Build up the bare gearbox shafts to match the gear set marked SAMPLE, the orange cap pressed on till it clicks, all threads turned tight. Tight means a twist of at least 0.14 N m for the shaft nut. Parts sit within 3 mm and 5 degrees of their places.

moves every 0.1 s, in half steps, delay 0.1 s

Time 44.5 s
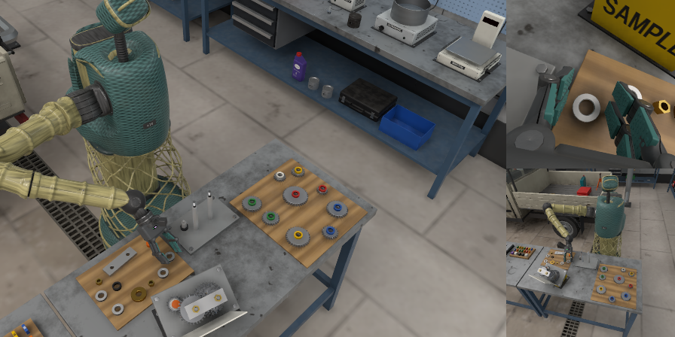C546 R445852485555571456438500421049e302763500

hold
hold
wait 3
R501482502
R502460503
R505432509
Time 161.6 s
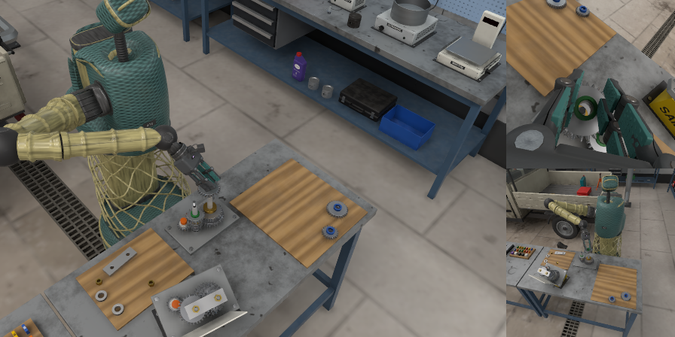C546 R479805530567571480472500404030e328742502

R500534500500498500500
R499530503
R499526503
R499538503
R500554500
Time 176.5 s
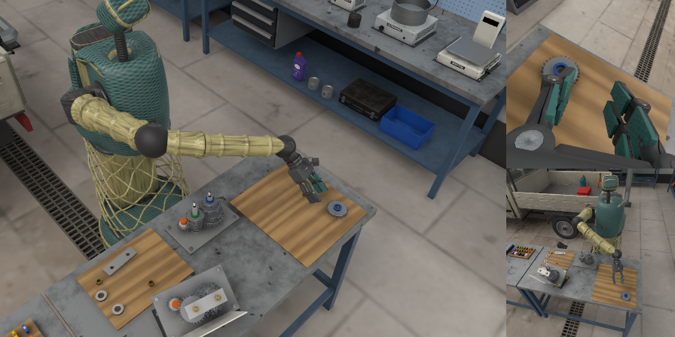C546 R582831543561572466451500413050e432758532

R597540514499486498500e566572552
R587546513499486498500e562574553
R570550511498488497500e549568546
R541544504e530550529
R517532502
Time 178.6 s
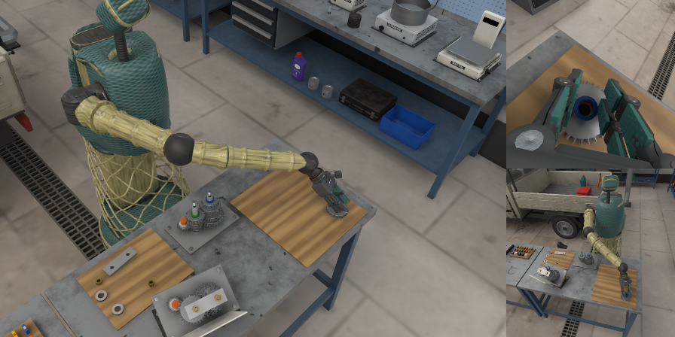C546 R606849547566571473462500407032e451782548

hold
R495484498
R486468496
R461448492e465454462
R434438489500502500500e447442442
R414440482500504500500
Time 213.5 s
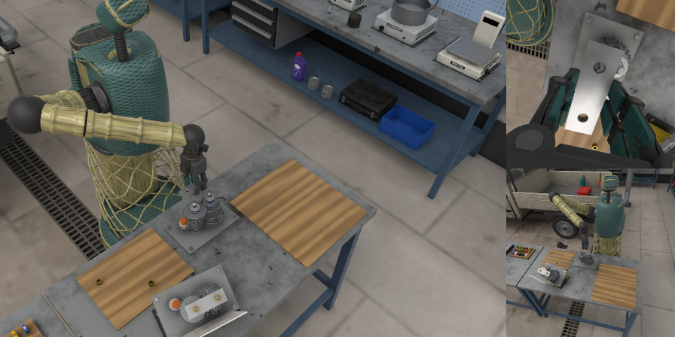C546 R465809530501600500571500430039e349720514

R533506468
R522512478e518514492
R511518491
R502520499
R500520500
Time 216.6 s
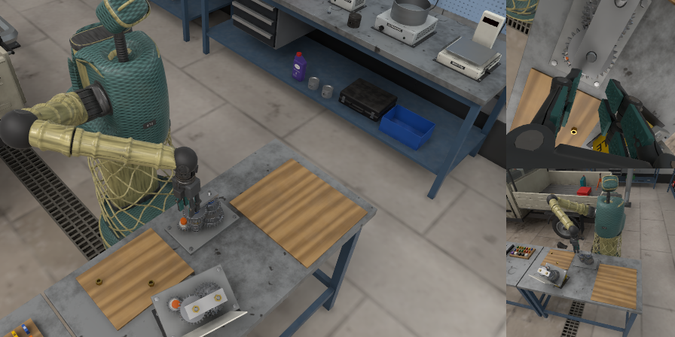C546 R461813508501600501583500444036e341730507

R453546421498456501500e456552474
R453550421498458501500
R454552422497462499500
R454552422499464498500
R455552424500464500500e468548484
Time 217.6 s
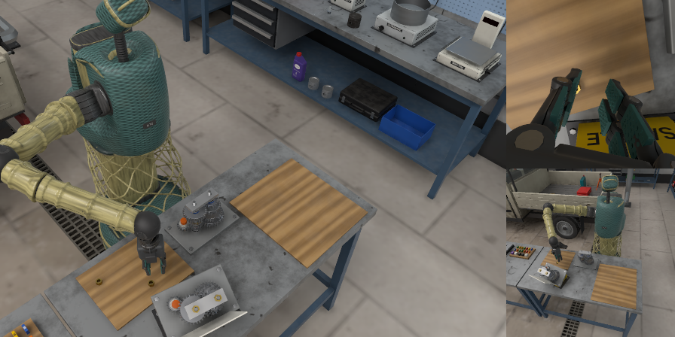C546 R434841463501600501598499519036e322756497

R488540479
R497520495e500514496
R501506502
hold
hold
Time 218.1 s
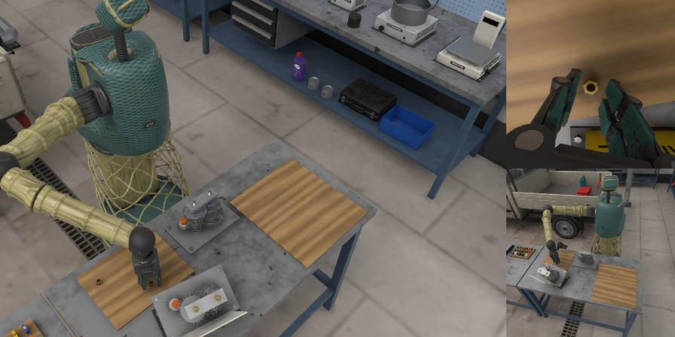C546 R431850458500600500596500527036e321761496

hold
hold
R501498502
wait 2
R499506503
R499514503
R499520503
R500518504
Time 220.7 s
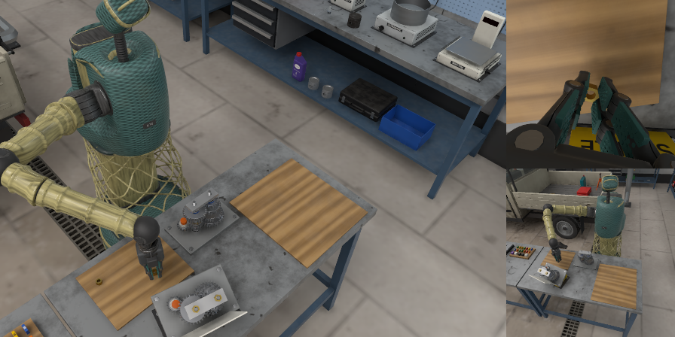C546 R435843465500600500594500535015e322758497

R543436572501466502500
R544438574500468500500
R544438574500468500500e524474507
R544438574503468501500
R544440574503466501500
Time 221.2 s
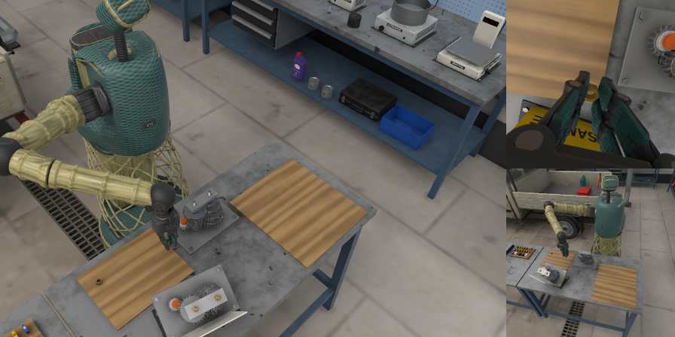C546 R445828482500600499581501559015e327749499

R545440573500464500500
R546442578500462500500e537472509
R547446579500462500500e542476509
R547452579502466499500e544476510
R549456580502470499500e548474512
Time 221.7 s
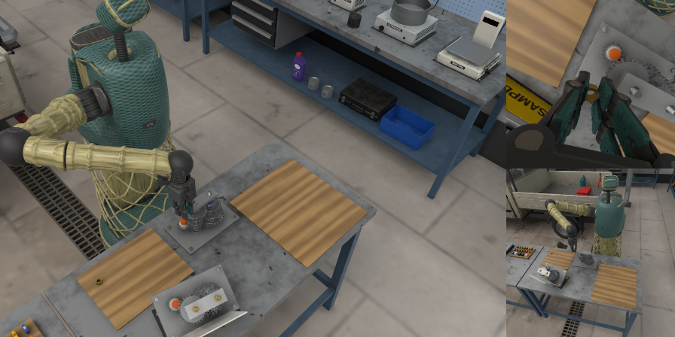C546 R459811505500600499554501584015e337741502

R550464585500472500500e555476513
R551478586500472500500e560480512
R549496583502472499500e559488511
R544508574502472499500e557496507
R531518551502480499500e540504503
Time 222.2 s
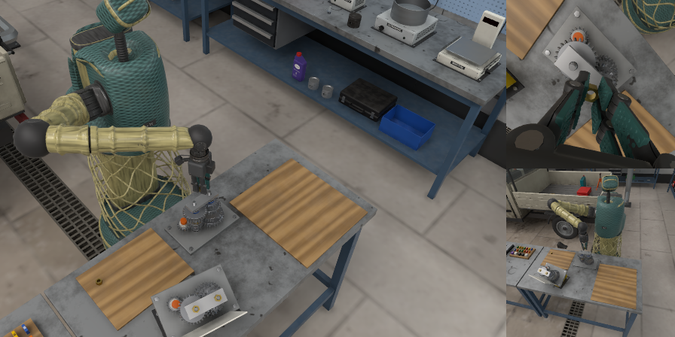C546 R472805527500600499529500596015e352735505

R518520529e525506500
R507514512
hold
hold
hold
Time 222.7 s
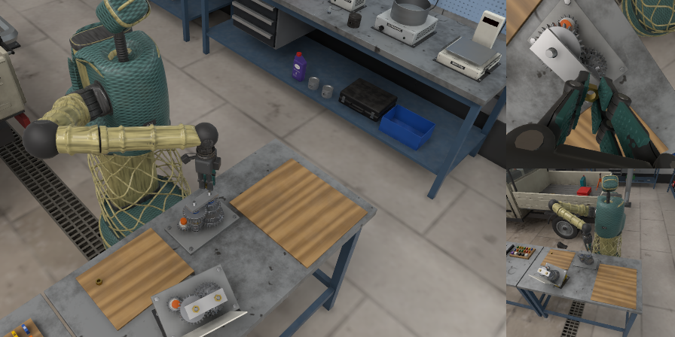C546 R475808533500600500523500597015e358735505

R506510494
R512520489
R513524490
R506522494
R502520499
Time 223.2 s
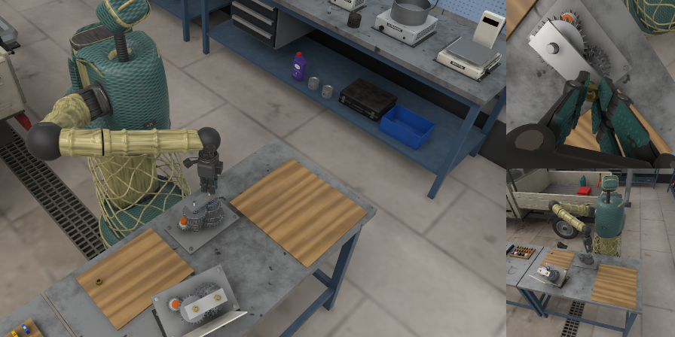C546 R477812531500600500523500597015e360737505

R500516500
R500510500
hold
hold
R500504500500536500500e502494503
R500504500500572500500
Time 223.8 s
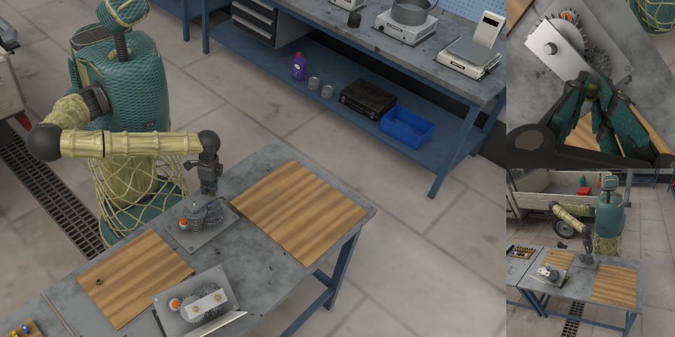C546 R477815531500600500523500597015e361738504

R501504502500592500500e504470519
R501504502501602502500
R501504502501608502500e506462524
R501504502500608500500
R501504502500610500500e507456528
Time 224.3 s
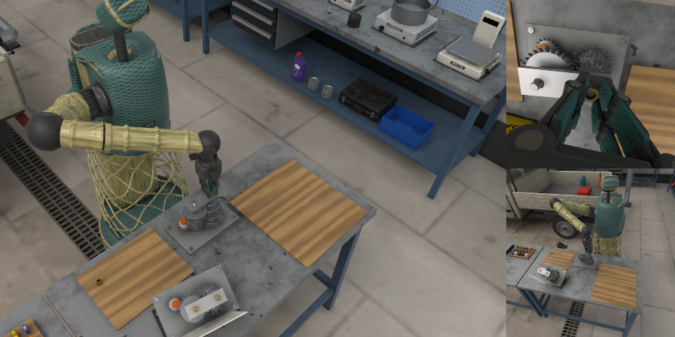C546 R477815531500600500582500557015e361730509

R501504502501610502500
R501504502501612502500e511454535
R501504502500612500500
R501504502500612500500
R503504501501614502500e519448547
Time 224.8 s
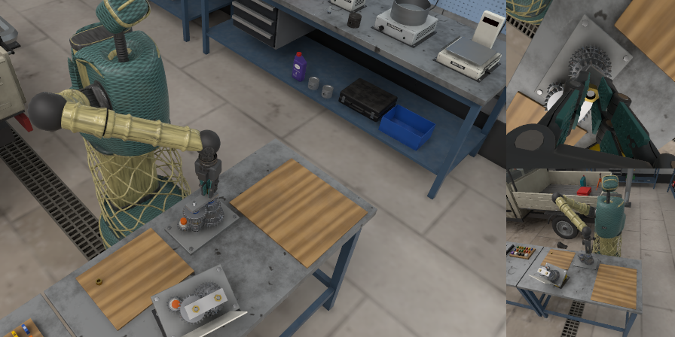C546 R477815531501600500587499450015e364717518

R503504501501614502500
R503502501501614502500e524450555
R503502501500612500500
R503502501500612500500
R503502501500612500500e534450568
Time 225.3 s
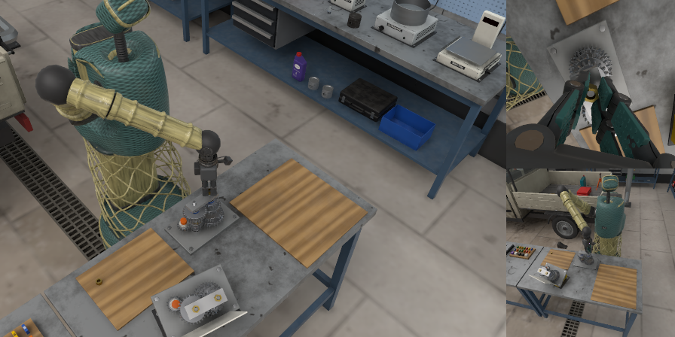C546 R477815531500600500499500400015e369703533

R503502501500612500500
R503502501500612500500
R503502501501612502500e543460581
R504502503501610502500
R503502501500612500500
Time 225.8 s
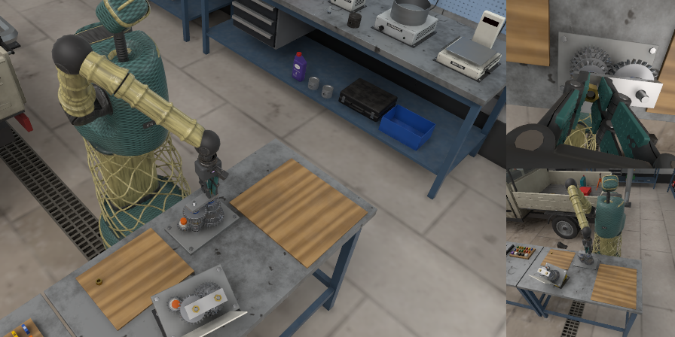C546 R477815531500600500413500451015e379691553

R504502503500612500500e551474586
R504502503500612500500
R503502501500602500500
R503502501500588500500e545492569
R503502501500556500500
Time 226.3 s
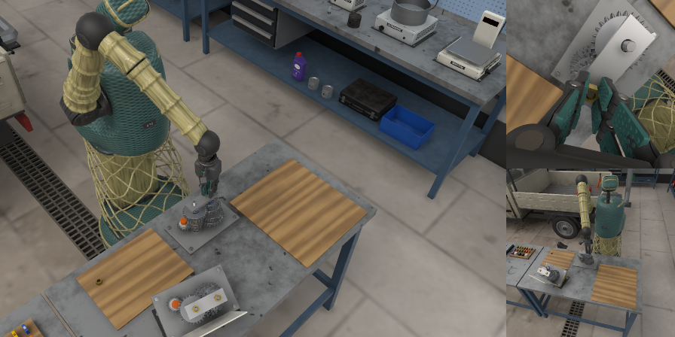C546 R477815531501600500413500549015e392684575

R503502501500522500500
hold
hold
R500500500500500500500
hold
hold
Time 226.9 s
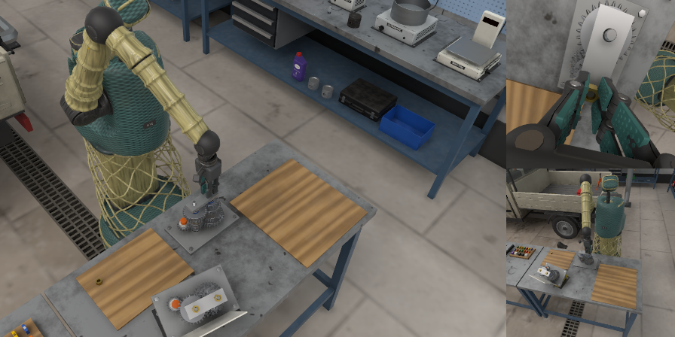C546 R477815531501600500428500570015e396684581

hold
R503500501500498500515
hold
R500500500500500500500
hold
R498500501500492500500
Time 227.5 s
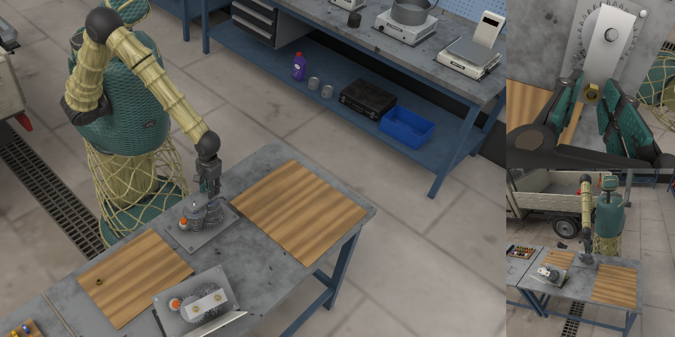C546 R477816531501600500428500569030e396684581

R501500502500460500500
R503502501500428500500
R502502499498406501500e456512426
R500500500498394501500
R501500502500388500500
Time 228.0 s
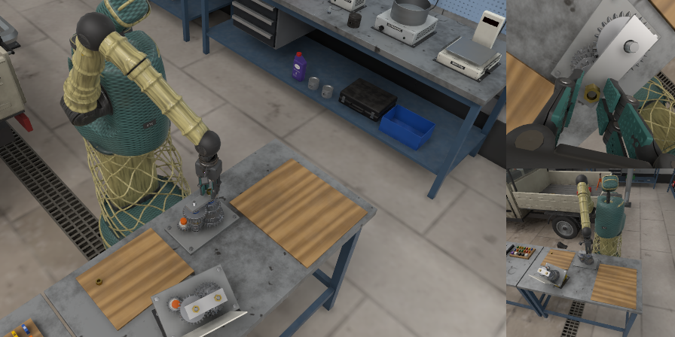C546 R477816531500600500408500539030e390685571

R501500502500388500500e450528411
R500500500500388500500
R499500498500390500500
R500500500500390500500e460544419
R501500502500388500500
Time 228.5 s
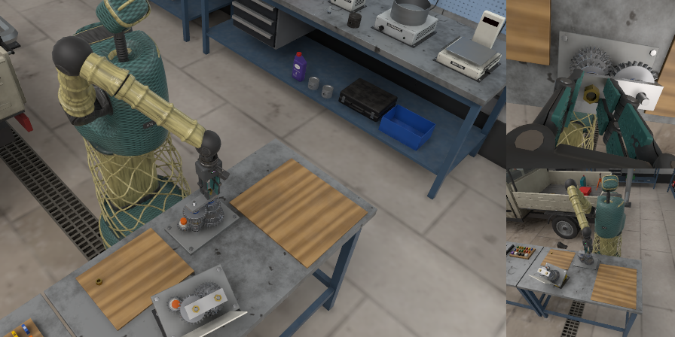C546 R477816531500600500427500432030e377693548

R500500500499388498500e465550425
R500500500499390498500
R499500503500388500500e473554435
R499502503500388500500
R500502500500390500500e480554444
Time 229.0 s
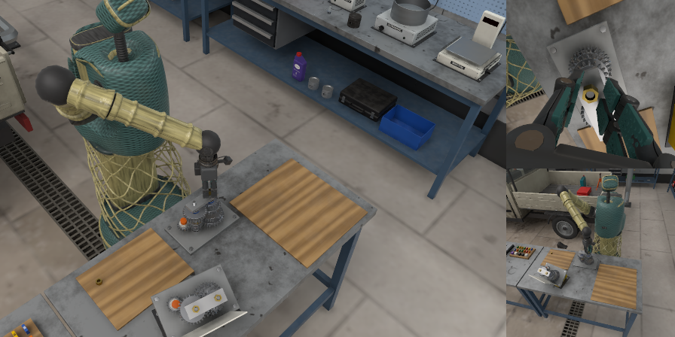C546 R477815531500600500523500403030e368706529

R500500500500390500500
R500500500499388498500e485554453
R501502502499388498500
R500502500500388500500e489552460
R500500500498390501500
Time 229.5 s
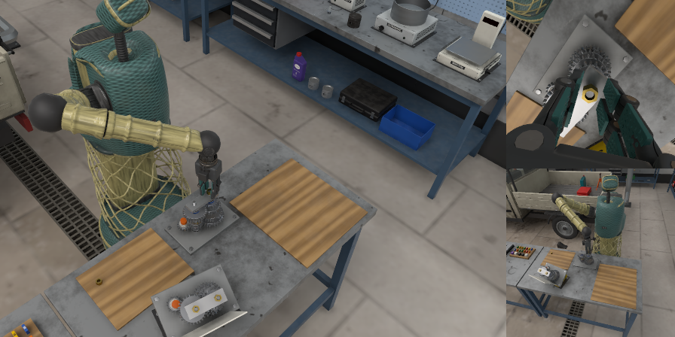C546 R477815531501600500592499461030e363720516

R500500500497392499500e491546468
R499500503500392500500
R498502501500392500500e496546472
R501502502500394500500
R501500502500402500500e497538479
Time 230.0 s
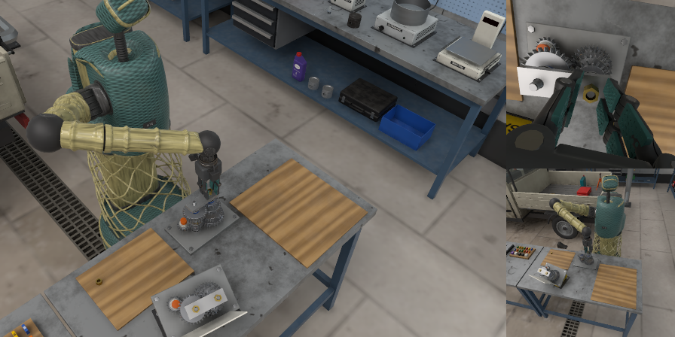C546 R477816531500600500575500566030e361732507

R501500502500416500500
R502500499500448500500
R500500500500480500500
hold
hold
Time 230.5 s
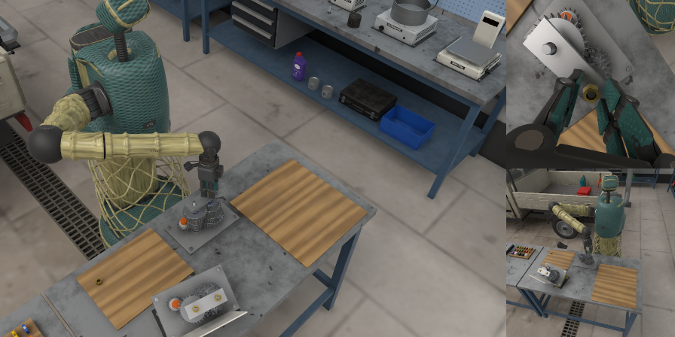C546 R477816531500600500523500597030e361739504

hold
hold
R501500502500500500470
hold
hold
hold
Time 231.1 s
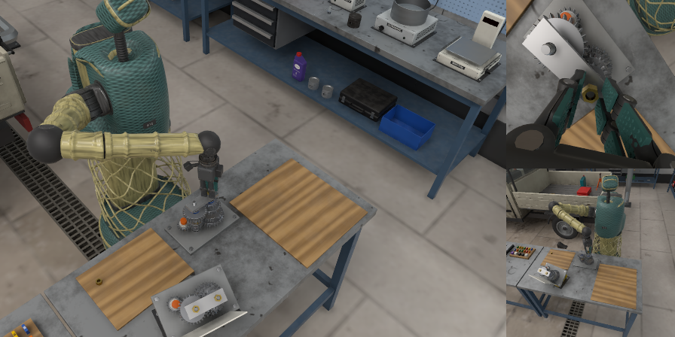C546 R477816531500600500524500597016e361739504

hold
hold
R500498500500516500500
R500498500500548500500e499486507
R501500502500578500500
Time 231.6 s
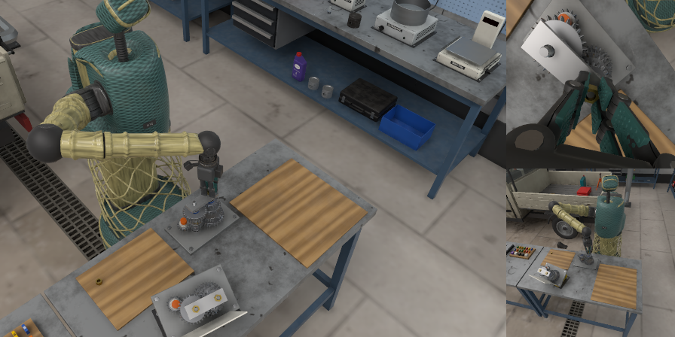C546 R477816531500600500533500595015e361738504

R501500502500596500500e504468519
R501498502500604500500
R501498502500606500500e504460523
R501498502500608500500
R501498502502610499500
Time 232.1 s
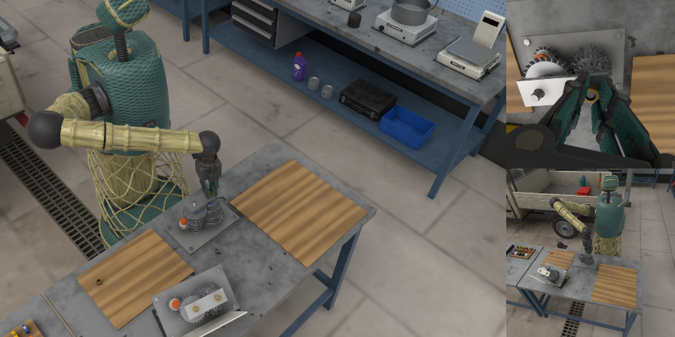C546 R477816531500600500595500532015e362729509

R501498502502610499500e507456533
R501498502501610502500
R503498501501612502500e513454539
R503498501500612500500
R503498501500612500500e516450546
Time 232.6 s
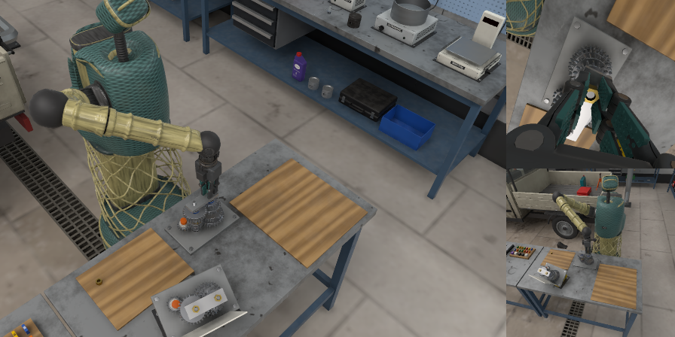C546 R477816531500600500575500434015e364717519

R503498501500612500500
R503498501500612500500
R503498501501612502500e524448560
R503498501500612500500
R503498501502612499500
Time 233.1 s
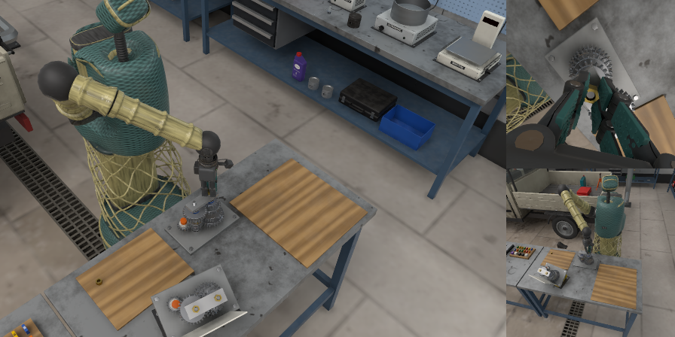C546 R477816531500600500480500402015e370703533

R503498501500612500500e533454571
R503498501500612500500
R503498501500612500500
R504498503501610502500
R504498503501610502500e547470584
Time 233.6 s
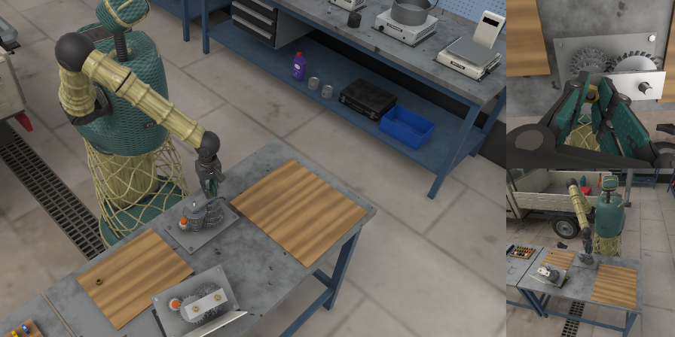C546 R477816531500600500405500468015e380690553

R504498503500612500500
R503498501500608500500e550480585
R504498503500598500500
R503496501500578500500
R503496501500542500500
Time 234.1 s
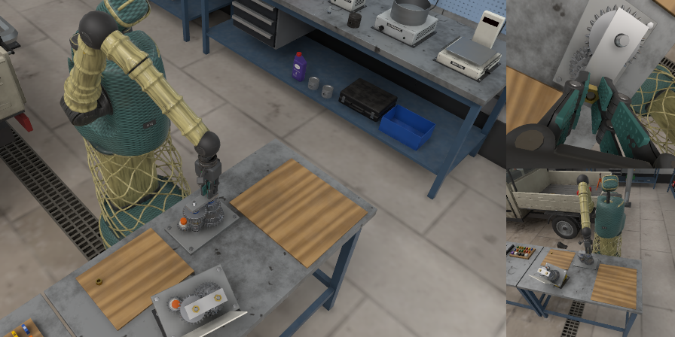C546 R477816531501600500416500554015e392684575

hold
hold
R500500500500500500500
hold
hold
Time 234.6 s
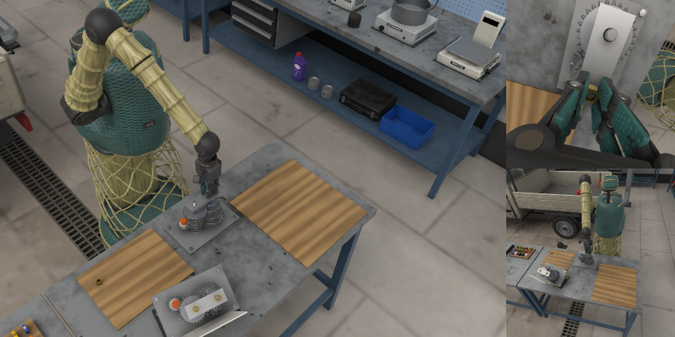C546 R477816531501600500428500570015e395684580

hold
hold
R500500500500498500515
hold
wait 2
R502498503500480500500
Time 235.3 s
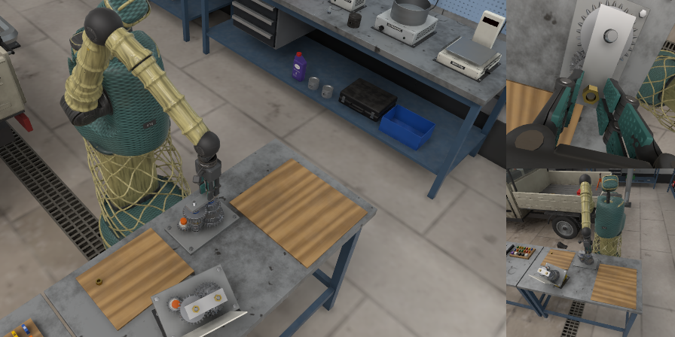C546 R477816531501600500428500570030e395684580

R504498503500446500500
R503498501500418500500
R499500498498400501500e453514421
R498500501498390501500
R500500500500390500500
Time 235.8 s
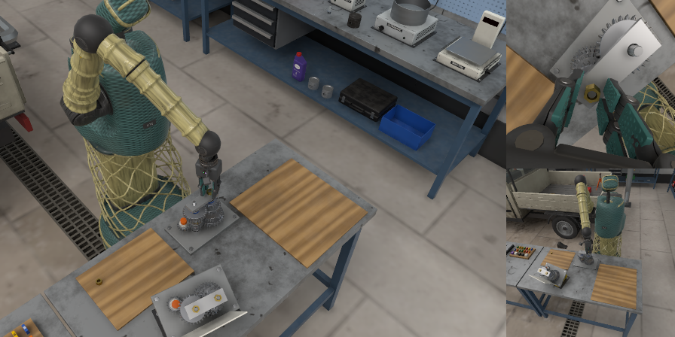C546 R477816531500600500405500531030e388686568

R501500502500390500500e451534413
R500500500500388500500
R500500500500388500500
R500500500500388500500e462544420
R501500502499388498500
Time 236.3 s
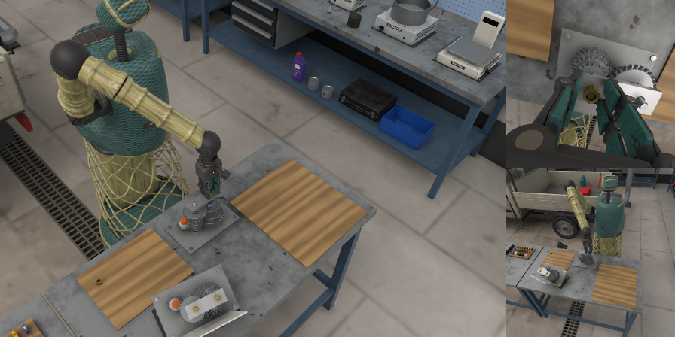C546 R477816531500600500425500433030e376694546

R500500500499390498500e467552429
R498500501500390500500
R500502500500390500500
R501502502500388500500e478554441
R501500502500388500500
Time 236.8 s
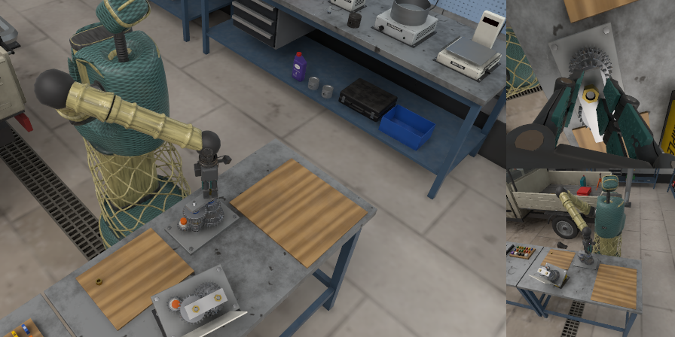C546 R477816531500600500531500405030e367708527

R500500500500388500500e484554451
R500500500499390498500
R500500500499390498500e487552459
R501500502498390501500
R500502500498390501500e492548465
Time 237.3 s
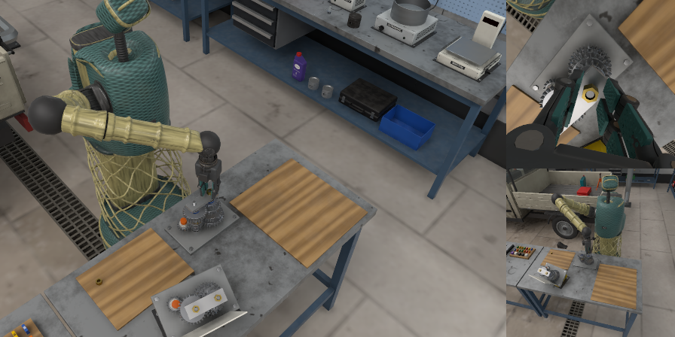C546 R477816531501600500595500469030e363722514

R501502502500390500500
R500500500500394500500e493544472
R500500500500394500500
R501500502500398500500e495540478
R501500502500406500500
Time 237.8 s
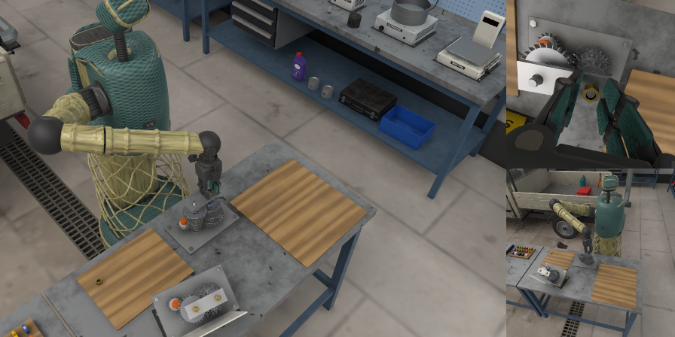C546 R477816531500600500569500572030e361734507

R500500500500426500500
R500500500500460500500
hold
R499500503
hold
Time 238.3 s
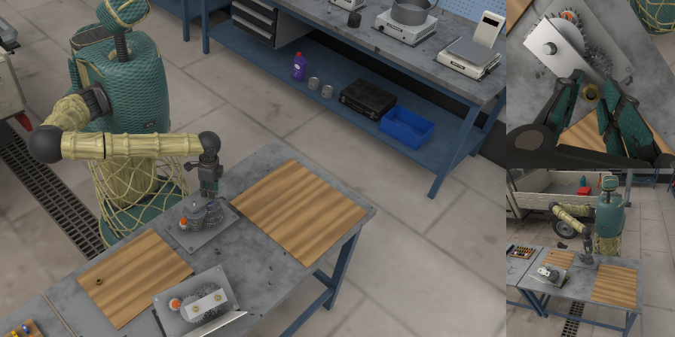C546 R477816531500600500523500597030e361739504

hold
R500500500500500500470
hold
hold
hold
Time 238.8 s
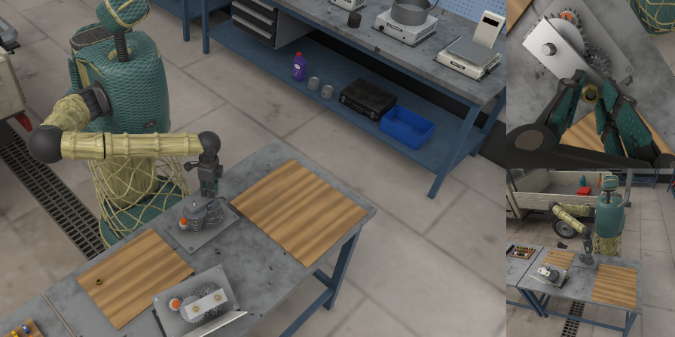C546 R477816531500600500523500597016e361739504

R500498500500502500500
R501498502500528500500e501496502
R501500502500562500500
R501500502500588500500
R501500502500600500500e501466518
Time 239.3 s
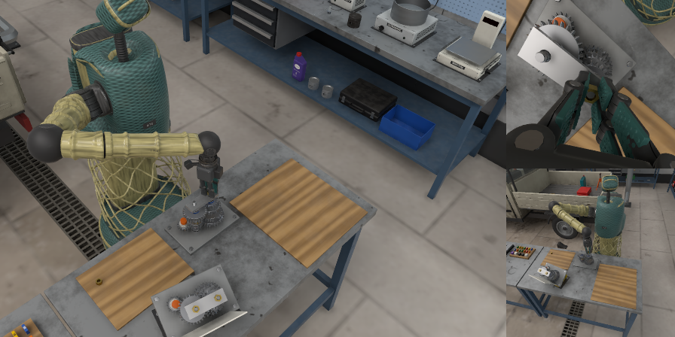C546 R477816531500600500545500590015e361737505

R501498502500606500500
R500498500502606499500e504462523
R501498502500606500500
R501498502500610500500e508456530
R501498502500612500500
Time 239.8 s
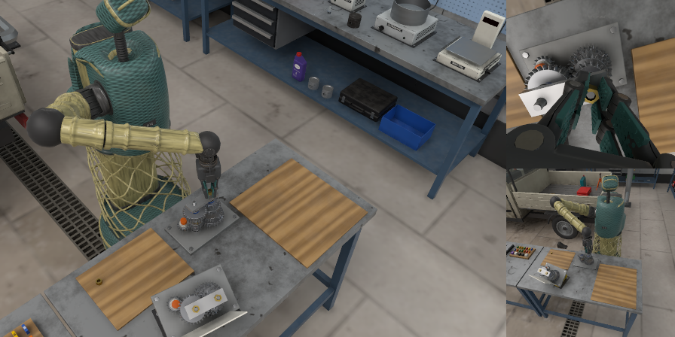C546 R477816531500600500599500514015e362726511

R503498501501610502500
R503498501503612501500e513452539
R503498501500612500500
R501498502500612500500e517450548
R503498501500612500500
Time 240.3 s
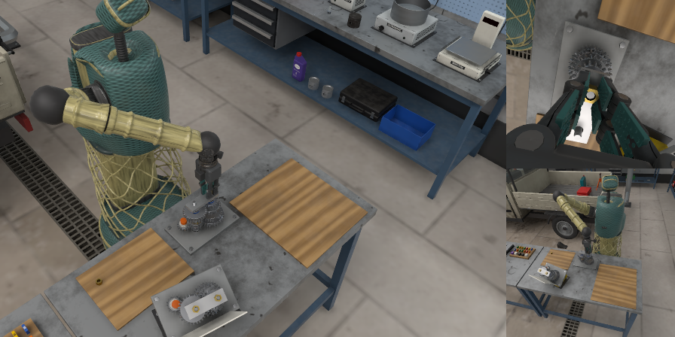C546 R477816531500600500569500428015e366713522

R503498501500610500500
R503498501500612500500e527450561
R503498501501612502500
R503498501503610501500
R503498501500612500500e535454575
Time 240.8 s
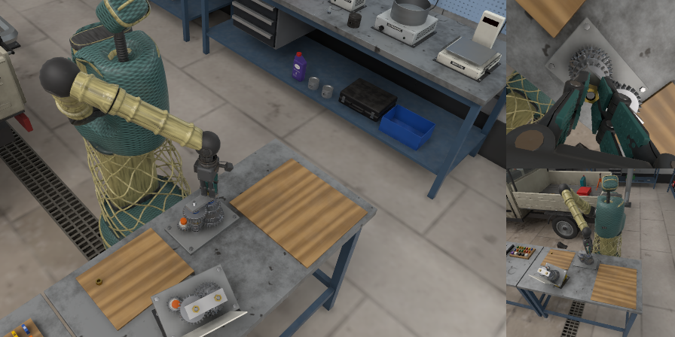C546 R477816531500600500472500404015e372700537

R503498501500612500500
R503498501500612500500
R504498503500610500500e548464586
R504498503500612500500
R504498503501612502500e551476586
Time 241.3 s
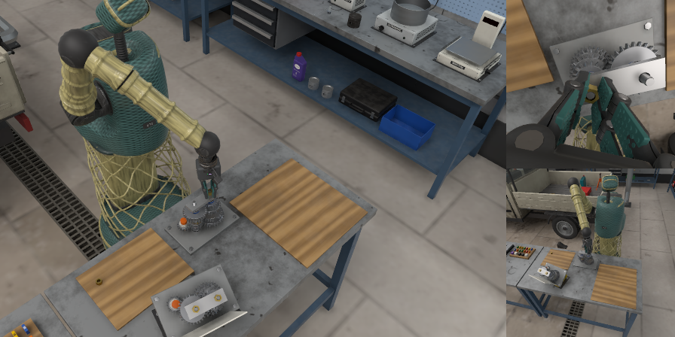C546 R477817531501600500403501476015e382689558

R504498503501604502500
R504498503500592500500
R503496501500564500500
R503496501500530500500
hold
